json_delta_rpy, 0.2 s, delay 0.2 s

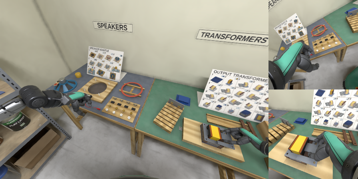R 322 -517 70, 23 57 -79, 92 -38 0, 20, tips 15 22 124, 15 70 125, 6 45 63, -10 43 56, -22 42 51. L 397 244 229, -4 -17 -98, -97 26 -1, 26, tips 15 -18 125, 15 -75 126, 6 -43 74, -10 -40 66, -22 -39 60. Base. Head 0 42. Camera 88 -1 649, 74 0 -68, 0 -100 0

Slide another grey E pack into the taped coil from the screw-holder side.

{"right": {"position": {"x": 1.8, "y": 4.8, "z": 0.2}, "grip": 0.05}}
